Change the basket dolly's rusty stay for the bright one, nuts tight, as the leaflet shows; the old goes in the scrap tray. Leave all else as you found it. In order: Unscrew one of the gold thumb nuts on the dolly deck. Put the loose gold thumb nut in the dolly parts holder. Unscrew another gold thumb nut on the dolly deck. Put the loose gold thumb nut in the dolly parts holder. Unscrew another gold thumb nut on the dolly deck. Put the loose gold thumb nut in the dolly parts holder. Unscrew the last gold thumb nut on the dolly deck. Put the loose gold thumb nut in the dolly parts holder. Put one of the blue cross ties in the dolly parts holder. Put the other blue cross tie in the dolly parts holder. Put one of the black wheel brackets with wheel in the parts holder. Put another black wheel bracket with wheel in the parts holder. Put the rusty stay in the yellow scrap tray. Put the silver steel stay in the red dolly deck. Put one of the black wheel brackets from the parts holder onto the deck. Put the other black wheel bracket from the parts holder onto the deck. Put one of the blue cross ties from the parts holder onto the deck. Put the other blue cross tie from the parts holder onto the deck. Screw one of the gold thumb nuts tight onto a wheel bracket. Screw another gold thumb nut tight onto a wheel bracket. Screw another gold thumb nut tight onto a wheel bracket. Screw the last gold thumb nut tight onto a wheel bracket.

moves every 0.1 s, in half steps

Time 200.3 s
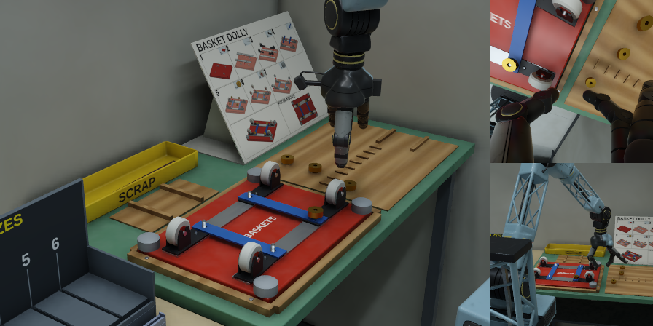C523 R550642596501600504528496596041t500466676i530620661m500531678r470621660e577494509

R546562594500574500500i500505495
R530582561502556499500i500505496
R515578531502526499500i500503497
R505552509i500505496
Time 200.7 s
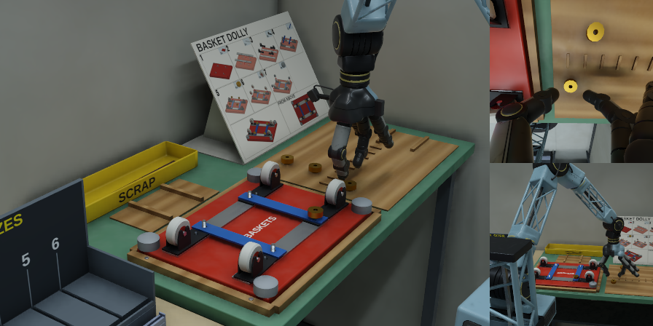C523 R556657608502600502556497582041t500466676i530622659m500531678r470621660e568506523

R502524499i500502498
hold
hold
hold
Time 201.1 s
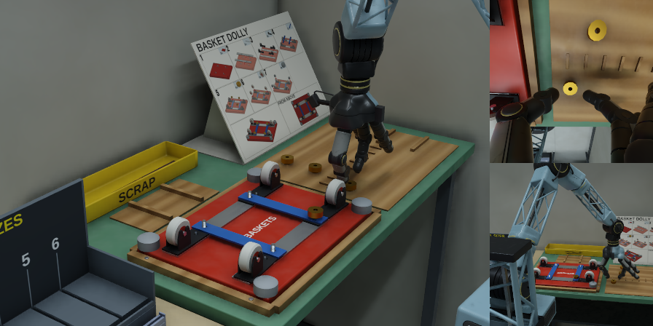C523 R556658607502600503556496583041t500466676i530624657m500531678r470621660e568507524

hold
R500510500
R500522500
R500530500
R500528500t500501500r500503497
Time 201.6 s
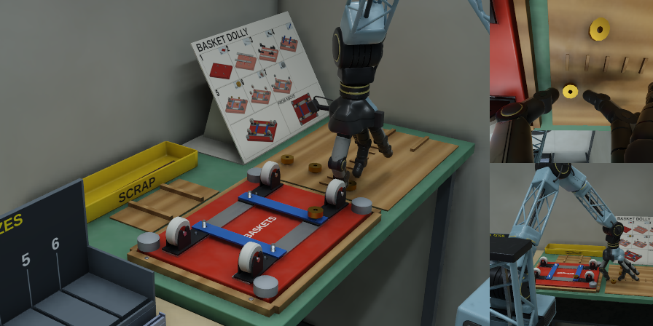C523 R556662608502600503556496583041t500466676i530624657m500531678r470621660e567509526

R500520500t500504500m500496500
R500510500
Rt500504500
Rt500504500m500496500
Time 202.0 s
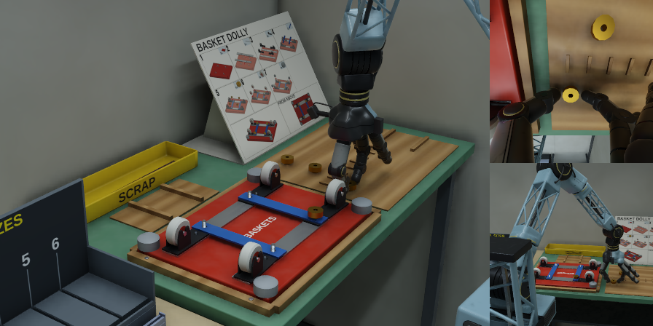C523 R556665607502600503556496583034t500470675i530624657m500527677r470620661e566510528

Rt500504500
Rt500504500m500496500
Rt500504500m500496500
Rt500504501m500496501
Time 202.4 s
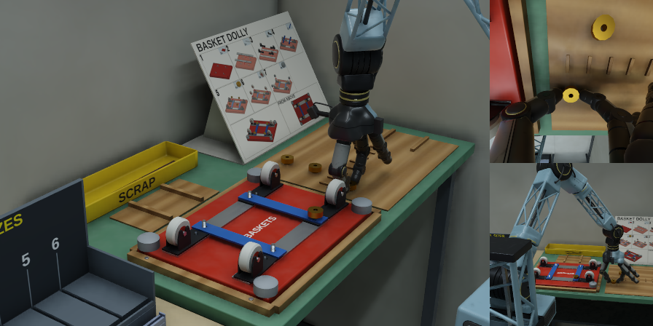C523 R556665607502600503556496583026t500473676i530624657m500523678r470620661e566510527

Rt500499500m500500501
Rt500503499i500499501m500495498r500503497
R500496500t500507497i500493506m500488495r500499500
R500488500t500511496m500483493r500496504
